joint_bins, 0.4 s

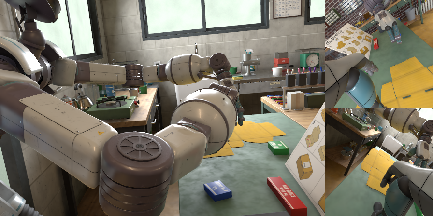R joints 93 44 -71 106 93 -54 -28, 678 -17 897, 2 15 -99, 17 97 15, 28, tips 24 25 134, 25 92 135, 8 54 93. L joints 101 42 -69 77 106 -73 -58, 824 186 933, 1 -2 -100, -7 100 -2, 119, tips 21 13 152, 30 -130 154, 6 -130 154. Torso joints 420. Base. Camera 419 -958 1280, 10 97 -23, 99 -13 -9

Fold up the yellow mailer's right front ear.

128 128 128 128 128 128 128 59 128 128 128 128 128 128 128 128 128 128 128 128 128 128 128 128 255 128 128 128 128 128 128 128 128 128 128 110 177 135
